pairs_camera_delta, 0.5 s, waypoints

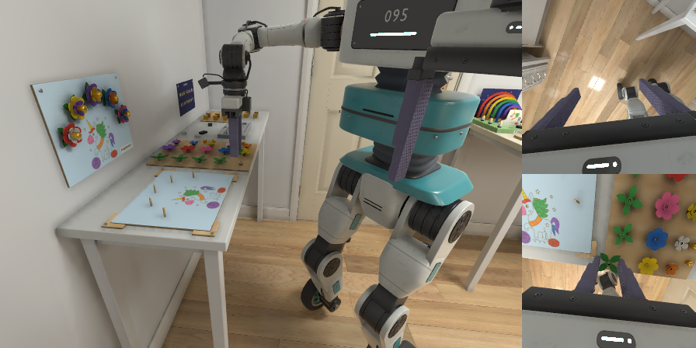R -76 -73 778, -2 89 45, 11 -44 89, 38. L 209 22 266, -2 89 45, -54 -39 75, 128. Base. Camera 352, 2 -89 -45

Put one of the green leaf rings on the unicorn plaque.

R: position x=-92 y=+68 z=-159 rotation rx=+0.1 ry=+0.0 rz=+0.0 grip=-2 | L: position x=+0 y=+0 z=+0 | base forward=+0 left=+0 turn_left=+0.0
